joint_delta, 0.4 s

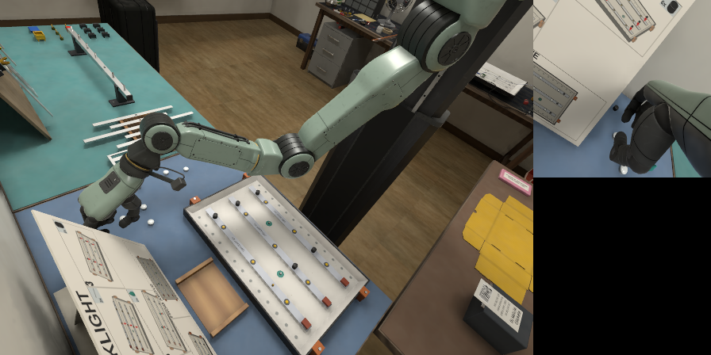R joints 32 28 82 16 -74 -25, 686 -289 852, 4 -1 -100, 99 -10 4, 10, tips 22 36 129, 24 77 131, 8 52 89, -13 48 80. Torso joints 623. Base. Camera 815 106 1469, -63 -32 -70, -64 74 23

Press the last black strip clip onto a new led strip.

R488609286563579382501t500500500i500499500m500500500r500500500 B500500500
